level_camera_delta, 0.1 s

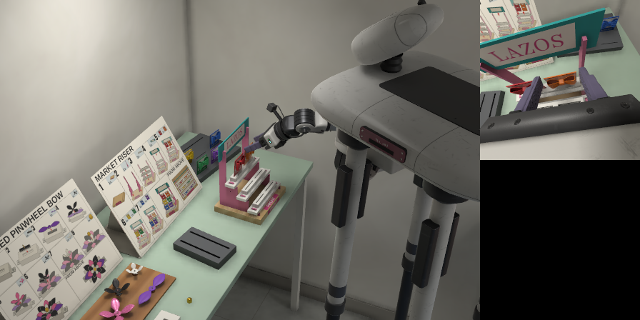R 44 1120 1847, -72 60 35, 45 0 90, 64. Base. Camera 2113, 0 54 84, 100 0 0

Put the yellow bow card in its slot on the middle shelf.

R498462506500500500500 B500500500
